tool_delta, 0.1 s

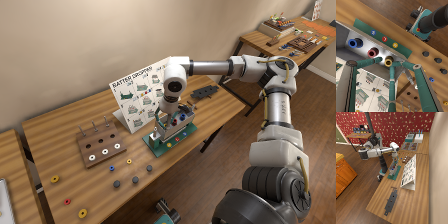R 66 622 408, -1 100 0, -78 -1 -63, 22, tips 0 -39 200, 6 3 200, -5 4 199. Base. Camera 1627, 11 78 62, 99 -13 0

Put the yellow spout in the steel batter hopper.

R500501480500500500508t500509500i508505500m491505500
